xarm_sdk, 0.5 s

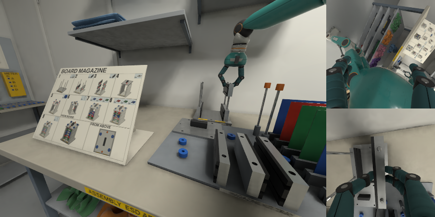R 328 -716 192, 12 -12 -99, -93 -37 -7, 18, tips 0 -20 144, 12 15 146, -12 15 146. L 94 362 85, 40 -71 -58, 61 -27 75, 126, tips 0 75 145, 12 -74 147, -12 -74 147. Base. Head -46 16. Camera 173 -67 227, 67 -69 -28, -72 -70 0
right.set_servo_cartesian([328.4, -715.6, 191.5, -176.1, -8.6, -69.1])
right.set_gripper_position(119)
right.move_thumb(0.0, -19.7, 144.0)
right.move_index(11.5, 14.9, 146.0)
right.move_middle(-11.5, 15.1, 146.2)
left.set_servo_cartesian([94.3, 362.1, 85.2, 127.9, 18.9, 43.4])
left.set_gripper_position(850)
left.move_thumb(0.0, 75.1, 145.4)
left.move_index(11.5, -74.0, 146.6)
left.move_middle(-11.5, -74.1, 146.5)
base.move(0.0, 0.0, 0.0)
head.move(-45.9, 16.1)

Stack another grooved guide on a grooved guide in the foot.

right.set_servo_cartesian([329.3, -714.8, 130.4, -175.9, -8.7, -69.1])
right.set_gripper_position(20)
right.move_thumb(0.0, 10.0, 129.4)
right.move_index(11.5, -12.0, 132.1)
right.move_middle(-11.5, -11.8, 133.1)
left.set_servo_cartesian([94.3, 362.4, 85.0, 127.9, 18.9, 43.4])
base.move(-0.1, 0.0, 0.0)
